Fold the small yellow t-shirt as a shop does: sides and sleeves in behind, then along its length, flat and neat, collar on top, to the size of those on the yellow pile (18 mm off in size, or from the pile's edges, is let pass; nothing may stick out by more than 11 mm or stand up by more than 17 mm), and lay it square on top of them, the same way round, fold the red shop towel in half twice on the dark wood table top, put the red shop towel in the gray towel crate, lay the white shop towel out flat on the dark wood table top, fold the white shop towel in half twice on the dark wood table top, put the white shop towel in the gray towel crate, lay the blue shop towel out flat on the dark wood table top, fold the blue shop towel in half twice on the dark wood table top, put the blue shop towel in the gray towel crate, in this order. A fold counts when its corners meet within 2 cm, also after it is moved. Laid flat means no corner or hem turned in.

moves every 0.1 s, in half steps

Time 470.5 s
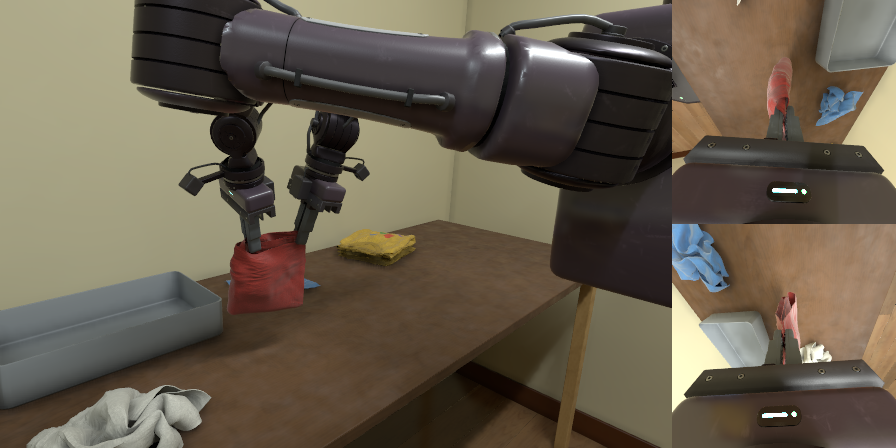C514 R482560448469595506560524424004e575488462 L464560434502595531440476576004e476489340

B516510503
R498502500 B521514504
B526517505
B531520506
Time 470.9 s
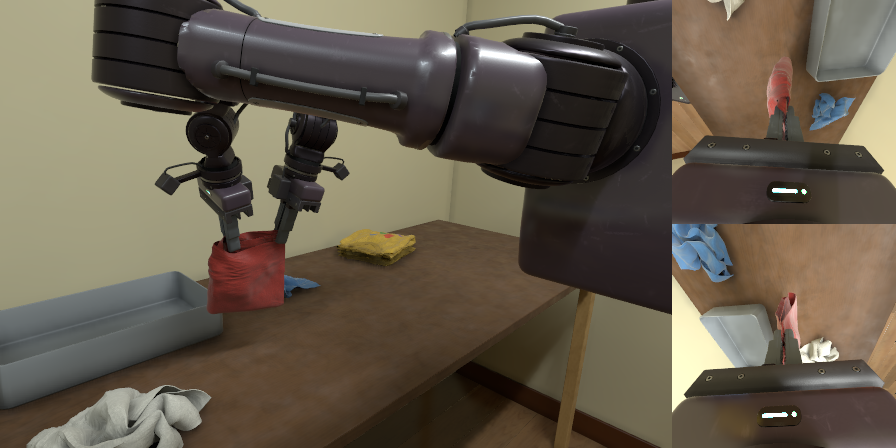C514 R471561449470595505561524425004e563488464 L453560435502595531439476576004e466489341

B535523507
B538526508
B541527509
B543529509
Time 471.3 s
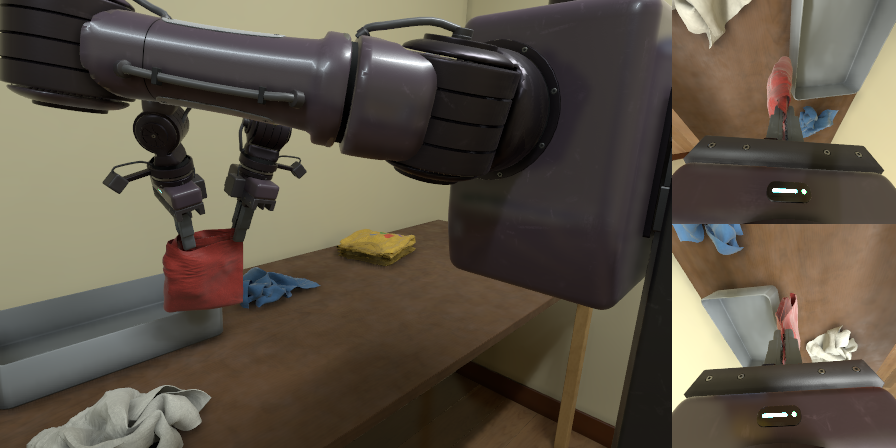C514 R450561451469595505563524426004e542488467 L432560436501595531437476574004e447489342

B545530509
B546530509
B546530510
B546531510
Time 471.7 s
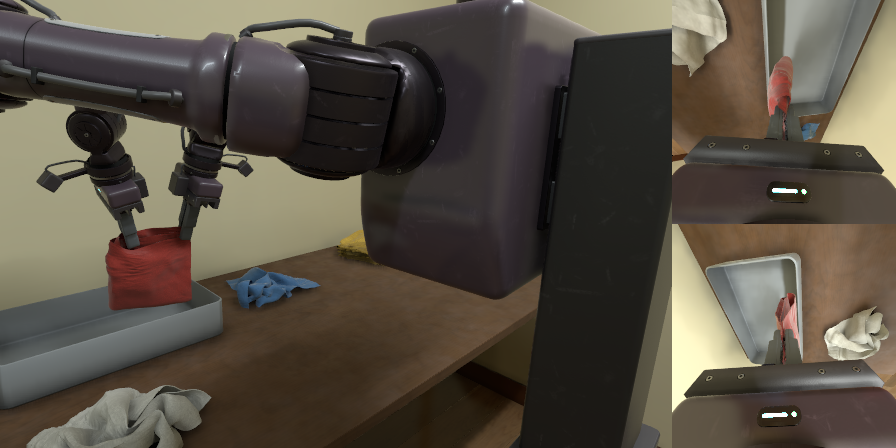C514 R424561452469595504565524428004e516488471 L406560437500595531435477572004e425489343

B545530509
B543529509
B540527509
B537525508
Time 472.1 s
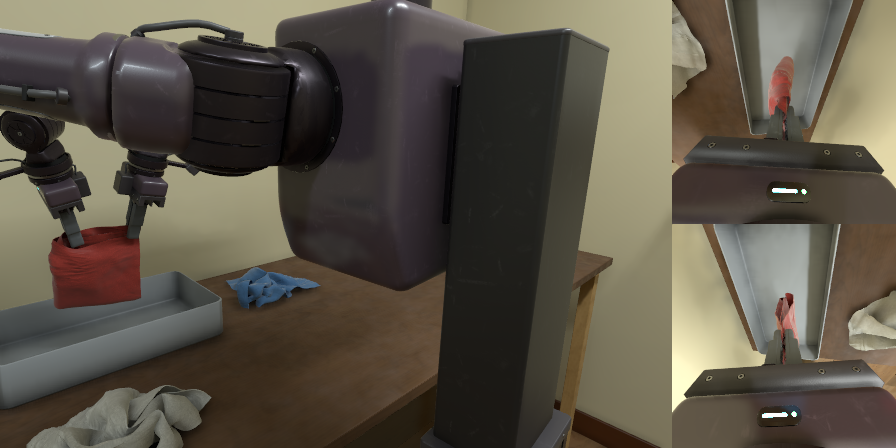C514 R399561452469595503567524430004e490488474 L382560436499595531433477571004e403489343

B534522506
B529519506
B524516505
B519513504
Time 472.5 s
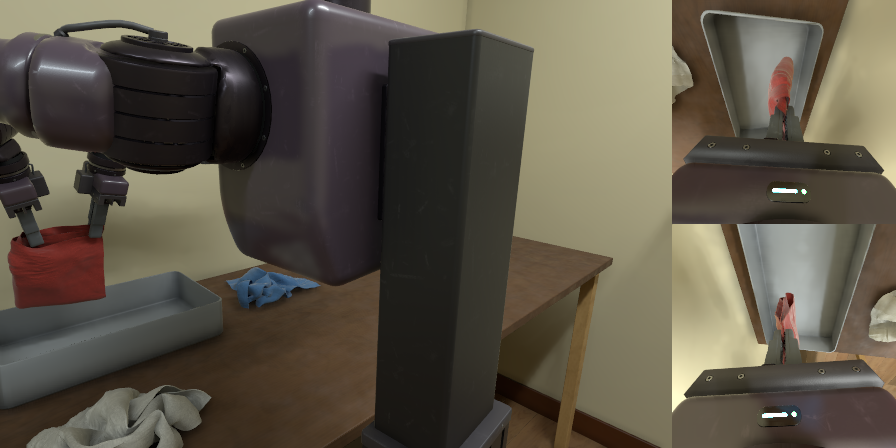C514 R382561452469595502568524431004e473488476 L365560436499595531432477569004e388489343

B515509503
B509505502
hold
hold
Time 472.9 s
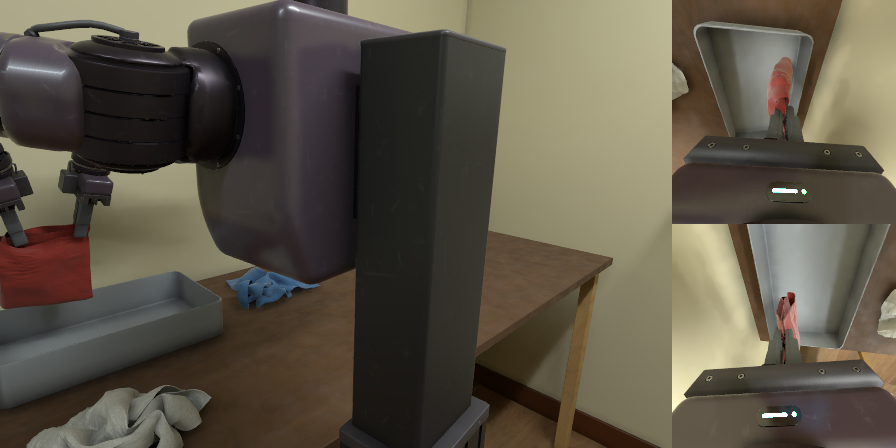C514 R376561452469595502569524431004e467488477 L360560436499595531431477569004e383489343

hold
L502498498
hold
hold
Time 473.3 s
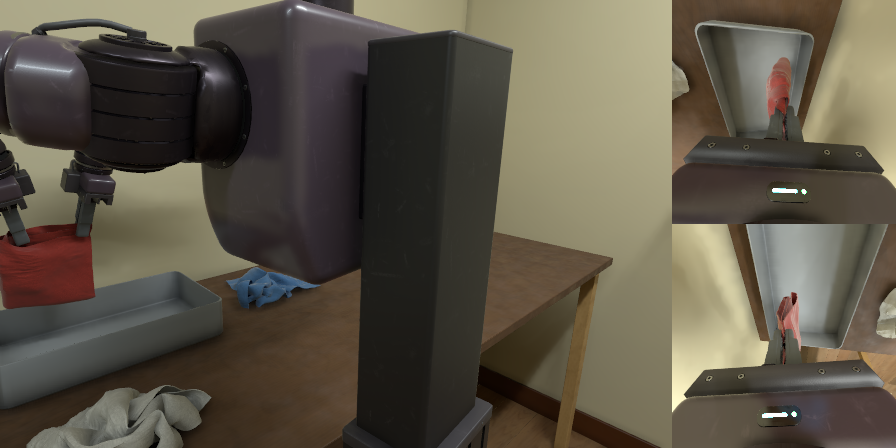C514 R377560452469595502569524431004e467488476 L361560436498595531432476569004e383489343

hold
hold
hold
hold
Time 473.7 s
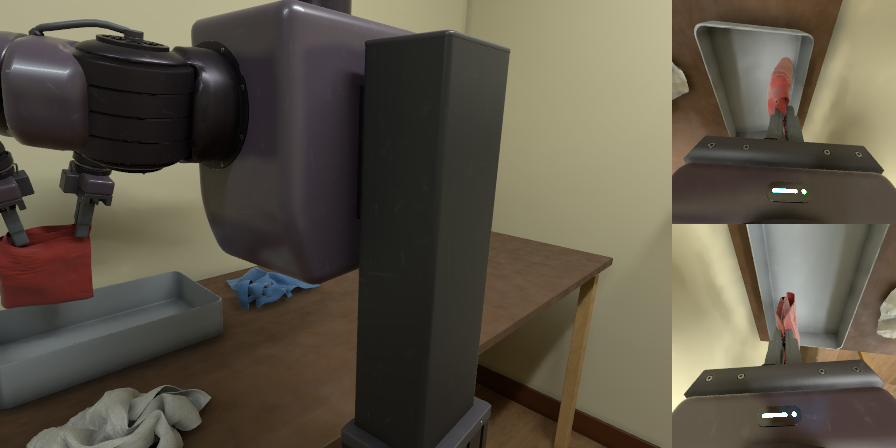C514 R377561452469595502569524431004e467488476 L360560436499595531432476569004e383489343

hold
hold
hold
hold
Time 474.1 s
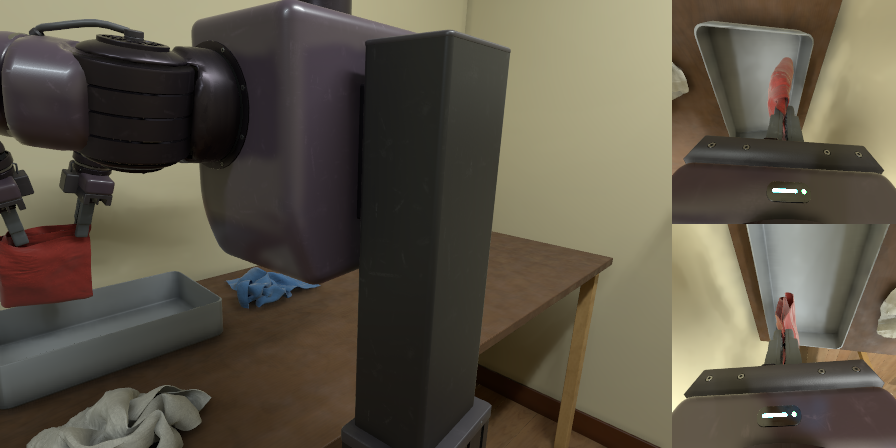C514 R377561452469595502569524431004e467488476 L360560436499595531431476569004e383489343

hold
hold
hold
hold
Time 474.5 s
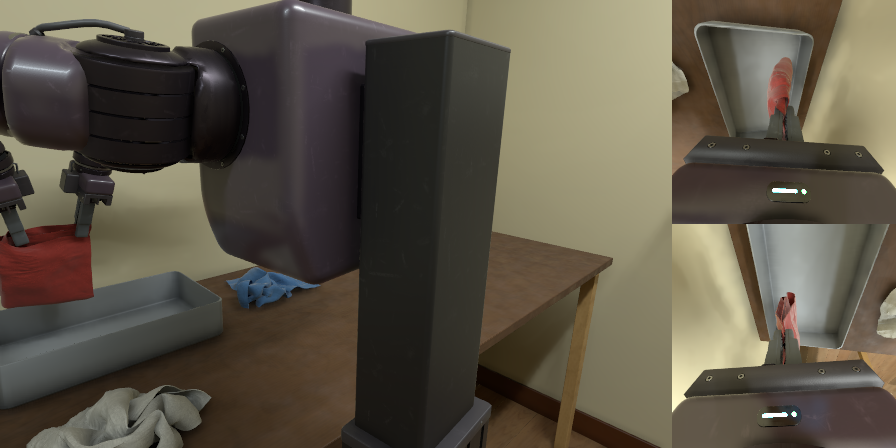C514 R377561452469595502569524431004e467488476 L360560436499595531432476569004e383489343

hold
R494506509 L492508509
R482516517 L480518517
R471528525 L471530525
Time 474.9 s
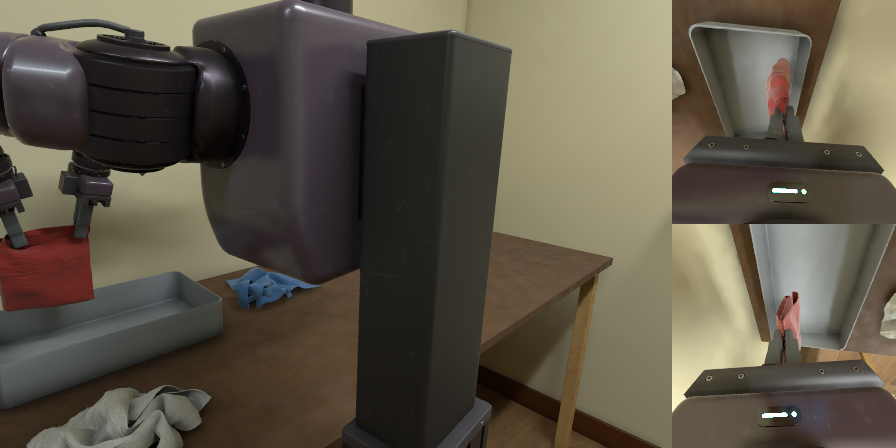C514 R375562454469595502569524431004e466489475 L358562437499595531431477569004e383490346

R466538528500502502500 L466538530502502502500
R470540527 L470542527
R479542522 L478542520
R489542514 L487544514
